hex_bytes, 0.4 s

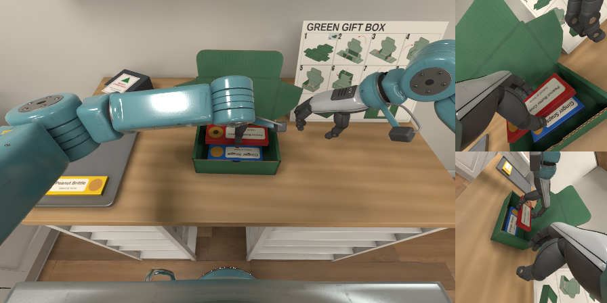R 214 360 323, 7 99 13, -88 0 48, 50, tips 16 14 124, 21 79 125, 4 79 125. L 27 402 350, 0 100 2, -4 2 -100, 52, tips 15 -10 124, 21 -77 125, 4 -78 125. Base. Head 0 54. Camera 511, 0 81 58, 100 0 0

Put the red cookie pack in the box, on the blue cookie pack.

8008008008008008007BB8008008008008008008008008008007F68DC8008008009B4800800800800800800800800800800800800800800
